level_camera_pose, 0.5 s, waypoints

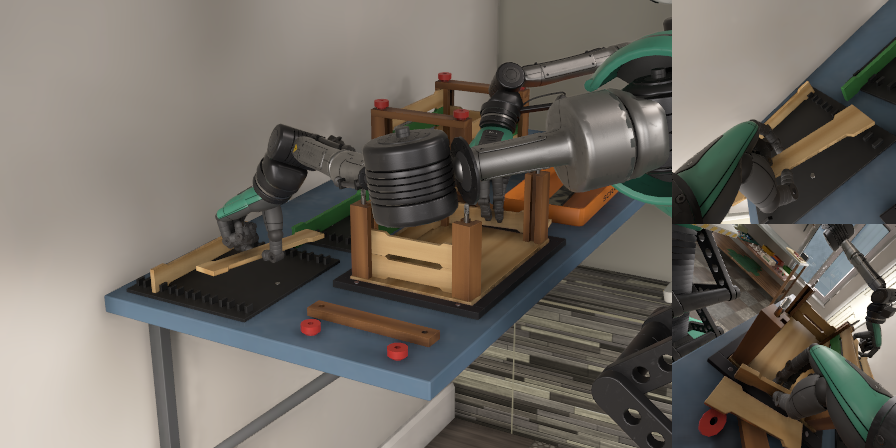R 239 623 1714, -2 100 -8, -40 -8 -91, 3, tips 15 34 124, 25 51 126, 6 53 125, -10 40 61, -21 40 56. L -136 622 1534, -1 100 0, 76 0 -65, 13, tips 18 -27 106, 18 -65 108, 6 -45 63, -10 -43 56, -22 -42 51. Base. Camera 667, -1 35 94, 100 3 0
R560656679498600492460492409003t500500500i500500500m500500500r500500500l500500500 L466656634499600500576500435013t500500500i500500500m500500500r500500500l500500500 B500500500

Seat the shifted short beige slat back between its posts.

R563644681498600492457492410000t502514495i497493497m499494497r500500497l500501497 L466656634499600500576500435000t499498499i501506498l501500501
